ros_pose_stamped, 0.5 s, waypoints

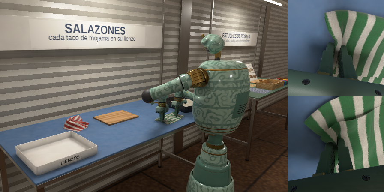R 408 -60 14, 0 7 -100, -9 99 7, 9. L 392 137 14, 1 -6 -100, 9 -99 6, 10. Base. Camera -795 1474 643, 70 -67 -24, -69 -73 2
right_pose: {position: {x: 0.4082, y: -0.0596, z: 0.0140}, orientation: {x: -0.045, y: 0.998, z: 0.033, w: 0.002}}
right_gripper: {position: 0.0087}
left_pose: {position: {x: 0.3918, y: 0.1373, z: 0.0138}, orientation: {x: 0.998, y: 0.047, z: 0.002, w: 0.032}}
left_gripper: {position: 0.0102}
base: {forward: 0.0000, left: 0.0000, turn_left: 0.000}

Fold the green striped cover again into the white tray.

right_pose: {position: {x: 0.4080, y: -0.0585, z: 0.0190}, orientation: {x: -0.045, y: 0.998, z: 0.033, w: -0.001}}
right_gripper: {position: 0.0057}
left_pose: {position: {x: 0.3915, y: 0.1376, z: 0.0197}, orientation: {x: 0.998, y: 0.047, z: 0.001, w: 0.030}}
left_gripper: {position: 0.0058}
base: {forward: 0.0000, left: -0.0002, turn_left: 0.000}
